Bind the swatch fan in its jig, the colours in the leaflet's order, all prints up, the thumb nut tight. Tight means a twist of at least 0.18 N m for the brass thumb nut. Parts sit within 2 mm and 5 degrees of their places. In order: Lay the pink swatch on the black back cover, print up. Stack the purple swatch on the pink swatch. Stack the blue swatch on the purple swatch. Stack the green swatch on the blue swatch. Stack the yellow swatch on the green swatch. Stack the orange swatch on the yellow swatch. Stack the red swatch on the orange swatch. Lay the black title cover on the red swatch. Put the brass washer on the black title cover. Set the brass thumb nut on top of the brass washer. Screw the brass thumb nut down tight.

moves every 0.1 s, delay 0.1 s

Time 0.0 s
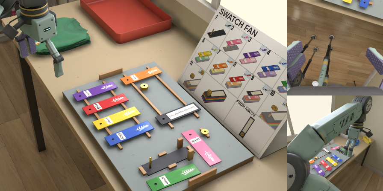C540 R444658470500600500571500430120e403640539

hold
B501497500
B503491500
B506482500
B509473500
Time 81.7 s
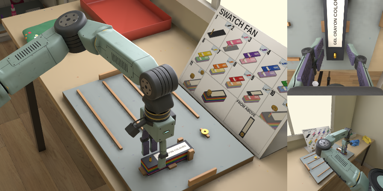C540 R516712443500600500550500414049e458659512

R507489506500500500483
R517488514
R526491522
R533495529
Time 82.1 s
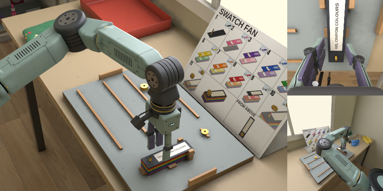C540 R520708447500600500550500414040e458658512

R538496533
R539499534
R539501533
R538504533
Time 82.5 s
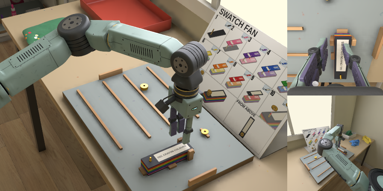C540 R538707462499600500550500414032e462661508

R536506530
R531509526
R525511521
R516511514
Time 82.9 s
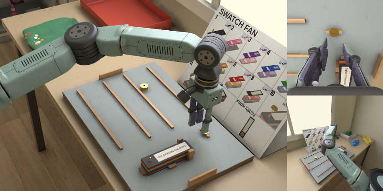C540 R551710473499600500550500414032e467664502

R508511507
R503507502
hold
hold
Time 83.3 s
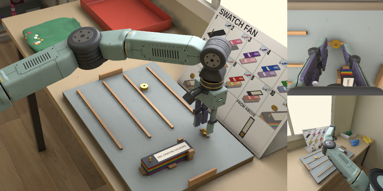C540 R553713475500600500550500414032e468666502

hold
hold
R501506500
R501511499
R501512499
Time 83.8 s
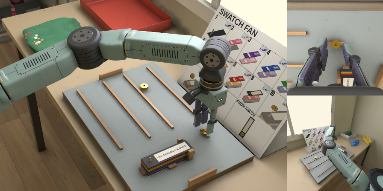C540 R553714475500600500550500414032e467666502

R500507500
hold
hold
R500501500500500500481
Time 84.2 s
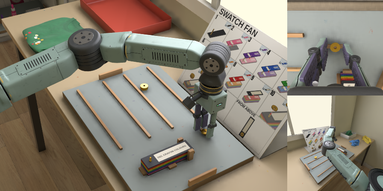C540 R553717475500600500550500414032e468668502

hold
hold
hold
hold
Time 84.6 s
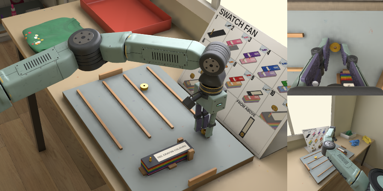C540 R553717475500600500550500414020e468668502

hold
hold
hold
R499492499
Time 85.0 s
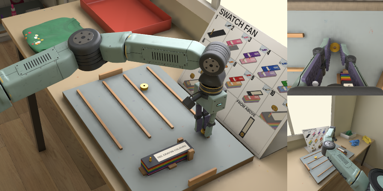C540 R553717475500600500550500414019e468668502

R497482497
R487473488
R476472479
R466476472
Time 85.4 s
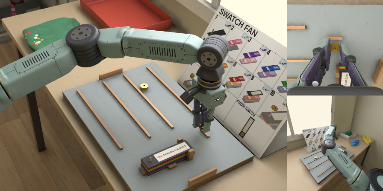C540 R548708470501600500550500414019e465662504

R461482468
R456488465e486485513
R456493465e488487510
R456498464
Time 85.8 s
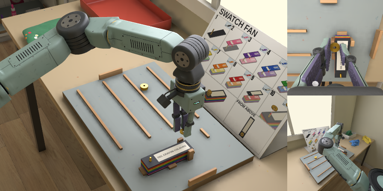C540 R531702457501600501550500414019e459656510

R458501464
R462504468
R469507474
R480510483
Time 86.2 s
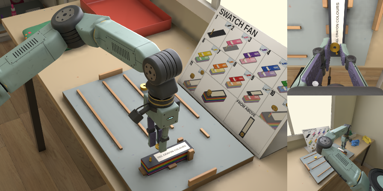C540 R515704444501600501550500414019e457654512

R489511490
R496507497
R499503499
hold
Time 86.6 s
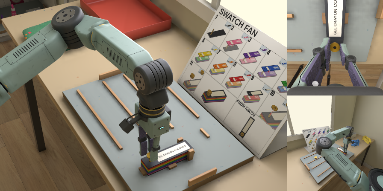C540 R512707441500600500550500414019e457655512

hold
R500501500
R500503500
R500505500
R500505500
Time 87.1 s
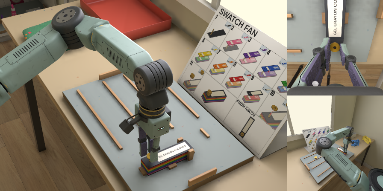C540 R512708441500600500550500414019e457656512

R500505500
R500505500
R500505500
R500505500
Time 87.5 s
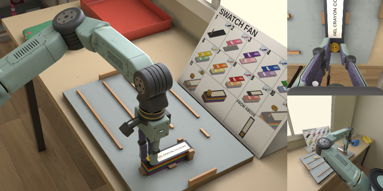C540 R512710441500600500550500414019e457657512

R500504500
R500503500
R500502500
hold
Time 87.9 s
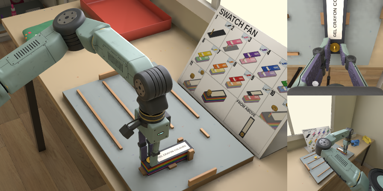C540 R512711441500600500550500414019e457657512

hold
hold
R500500500500500500512
hold
hold
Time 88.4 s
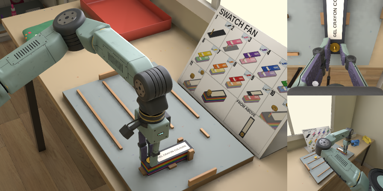C540 R512711441500600500550500414023e457658512

hold
hold
hold
R500491501500499500500
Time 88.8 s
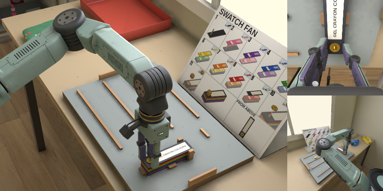C540 R512711441500600500550500414032e457658512

R500483504500497500506
R499478519500487500500
R499480535500476500500
R498485548500467500500
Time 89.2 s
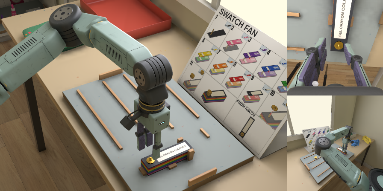C540 R512704448500600500565500424038e453653516

R498489554500463500500
R497493556500462500500e472503527
R498496557500461500500e473506525
R498499558500460501500
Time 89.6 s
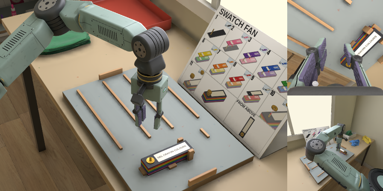C540 R511700471500600500595499469038e440653527

R497500557500461501500
R497501557500461500500
R498504557501461500500
R498505557501461500500
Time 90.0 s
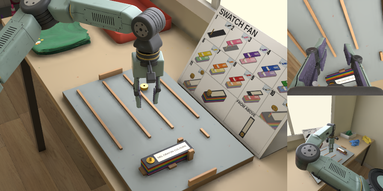C540 R510701495500600499597500525038e429651533

R497507555501462500500
R497509555500462500500e483507511
R498513554500463500500e487517513
R499517546500468500500e490517511
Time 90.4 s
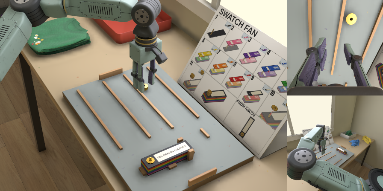C540 R509705518500600499570501572038e421654538

R498520535501475500500
R499518520501486500500
R500515510501493500500
R500509503
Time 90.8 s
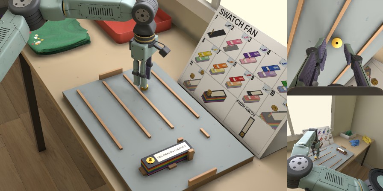C540 R508712528500600499550500587038e419658540

hold
hold
hold
R501506500
R501511500
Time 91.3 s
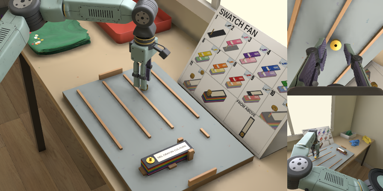C540 R508713528500600500549500587038e419659541

R501512500
R500506500
R500502500
hold
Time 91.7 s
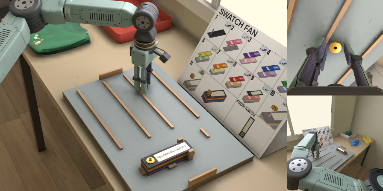C540 R509717528500600500549500587038e419660541

R500500500500500500479
hold
hold
hold
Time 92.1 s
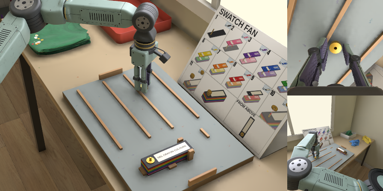C540 R509717528500600500549500587025e419660541

hold
hold
hold
hold
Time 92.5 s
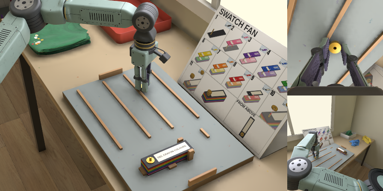C540 R509717528500600500549500587024e419660541

hold
R500500500500500500504
hold
hold
hold
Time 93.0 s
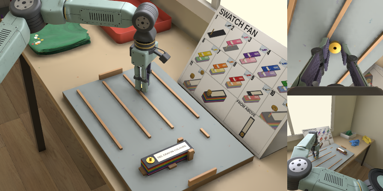C540 R509717528500600500549500587024e419660541

hold
R500492499500499500500
R500483496500497500500
R501474483500488500500
R502471469500478500500
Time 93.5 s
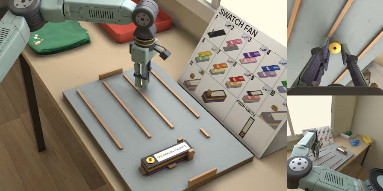C540 R508712527500600500546500589024e419659540

R502474456500469500500e510484490
R501480449500464500500e513490490
R502486446500461500500e518499492
R502489446499460500500e520498490
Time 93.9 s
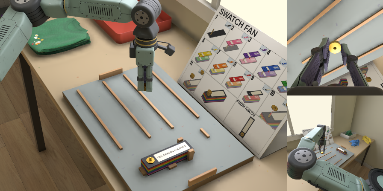C540 R509702506501600501495499600024e425652535

R502492445499460500500e521495487
R502494444499459500500e523496485
R502495443500459500500e526497483
R502497444499459500500e528499482
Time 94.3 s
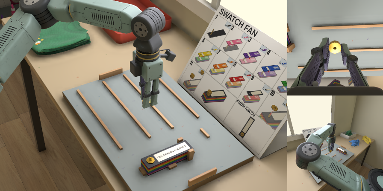C540 R510699482500600501441500581024e434650529

R502499444499459500500e528500481
R503501443499458500500e530502478
R502503445500460500500e529502476
R502504446499461500500e529504475
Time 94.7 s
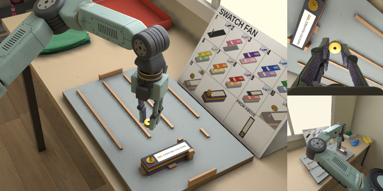C540 R511699459500600501406500535024e446650520

R502506452499465500500e524500476
R502508460499471500500e518497479
R501510475500481500500e511498486
R500511486500489500500
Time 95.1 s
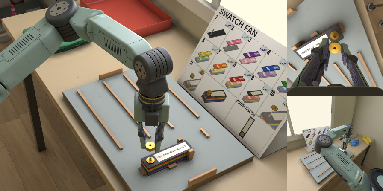C540 R512703442500600500400500494024e455650511

R500507495
R500503499
hold
hold
R500500500500499500500
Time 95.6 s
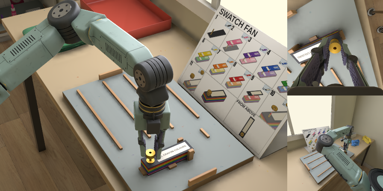C540 R512705441500600500400500491024e455650511

R500501500
R500502500
R500504500
R500504500
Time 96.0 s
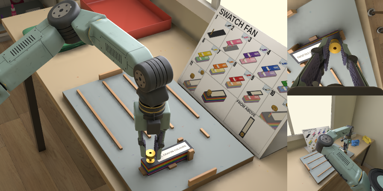C540 R512705441500600500401500490024e455651511

R500504500
R500503500
R500503500
R500502500
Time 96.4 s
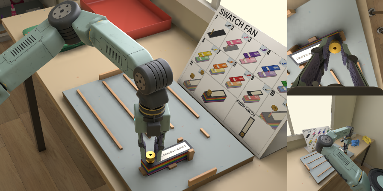C540 R512707441500600500401500490024e455651511

hold
hold
R500501501500523500500
R500501501500547500500
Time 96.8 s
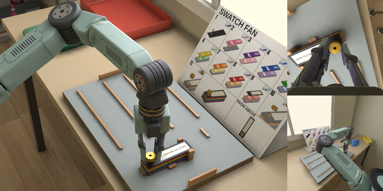C540 R512707441500600500400500492024e456652512

R500500500500558500500
R500500500500558500500
R500501500500558500500e507520502
R500501500500558500500
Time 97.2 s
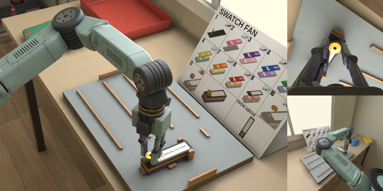C540 R512707441500600500426500567024e458659513

R501500500500558500500
R501500500500558500500
R500501500500558500500e501503500
R500500499500558500500e499497500
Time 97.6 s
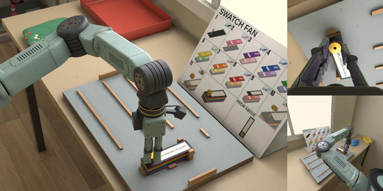C540 R512707441500600500500500600024e460664513

R500500499500558500500
R500501500500557500500e501501499
R500501500500557500500e499497500
R500501500500558500500
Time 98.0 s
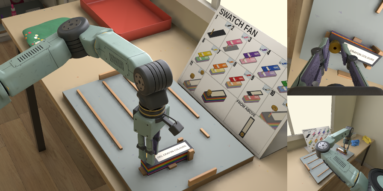C540 R512707441500600500574500567024e459663513

R500501500500558500500e502505500
R500501500500559500500e500498499
R500501500500559500500
R500501500500558500500e501503500
